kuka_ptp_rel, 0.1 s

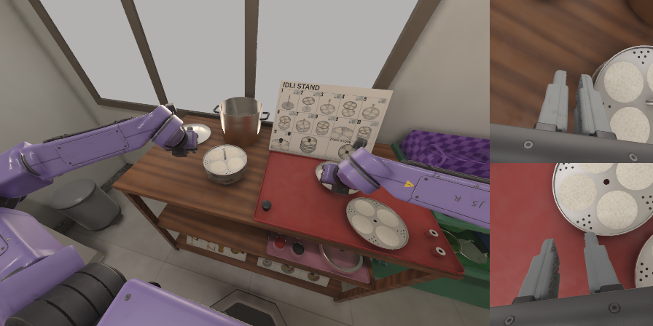R joints 124 47 66 122 52 82 55, 525 -140 876, 57 0 -82, -1 -100 -1, 30. L joints 148 77 48 128 46 96 39, 495 337 914, 56 19 -81, 32 -95 0, 14. Torso joints 568. Base. Head 17 45. Camera 128 24 1286, 68 21 -71, 29 -96 0

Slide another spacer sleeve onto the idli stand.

R: PTP_REL {A1 1.30, A2 4.09, A3 -1.70, A4 1.31, A5 -0.88, A6 0.69, A7 -1.65}
L: PTP_REL {A1 0.77, A2 1.37, A3 -0.18, A4 0.32, A5 -0.57, A6 0.97, A7 -1.44}
